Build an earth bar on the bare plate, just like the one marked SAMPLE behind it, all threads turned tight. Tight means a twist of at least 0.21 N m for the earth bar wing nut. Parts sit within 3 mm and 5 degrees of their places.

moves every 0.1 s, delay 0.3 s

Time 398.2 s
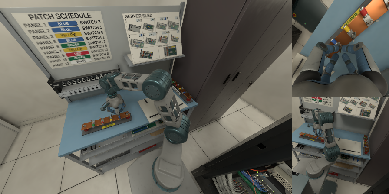C545 R452644357500600500454500589020t500481657i519500657m500520657r480500657e514560326

R500500500500439500500
R500500500500439500500
R500500500500440500500e500505501
R500500500500440500500
R500500500501439500500
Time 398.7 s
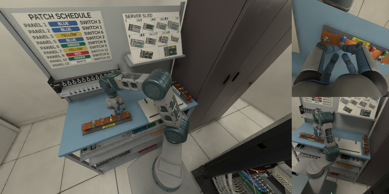C545 R452644357500600500400500497020t500481657i519500657m500520657r480500657e514559326

R499500500501439500500
R500500499500439500500
R501503500500449500500
R501509500500465500500
R500510500500481500500
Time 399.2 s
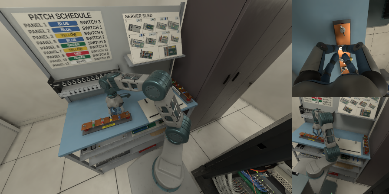C545 R451644357500600500459500409020t500481657i519500657m500520657r480500657e514561326

R500506500
hold
Rm500499500
R500500500
R500500500500513500500
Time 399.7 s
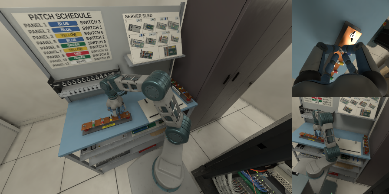C545 R452647357500600500503500400020t500481657i519500657m500520657r480500657e513561326

R500500500500537500500
R500500500500555500500
R500500500500560500500e501503500
R500500500500561500500
R500500500500561500500
R499500501500561500500
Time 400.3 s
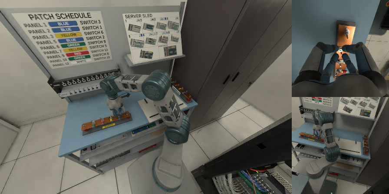C545 R452647357500600500448500414021t500480658i519500657m500520658r480500657e514561326

R499500501500561500500
R500500501500561500500t500501500
R501501501499561500500m500498500
R500501500499561500500
R500500500500561500500
